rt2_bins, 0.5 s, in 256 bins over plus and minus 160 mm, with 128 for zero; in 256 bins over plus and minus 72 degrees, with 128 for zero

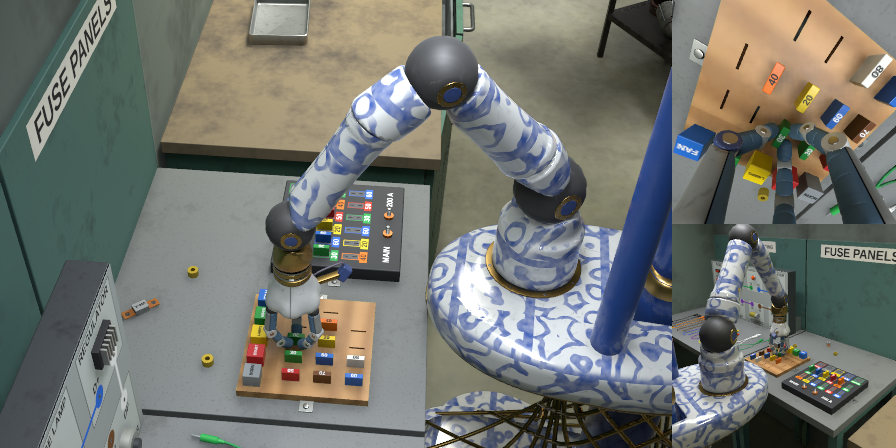R 431 180 35, -1 0 -100, -12 99 0, 12, tips 0 -16 147, 12 7 147, -11 7 147. Base. Camera 181 1155 1212, 14 -72 -68, -98 -20 1

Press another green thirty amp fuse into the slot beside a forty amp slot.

0 128 125 155 128 128 128 254 128 134 125 120 123 123 135 124 124 128 128 128
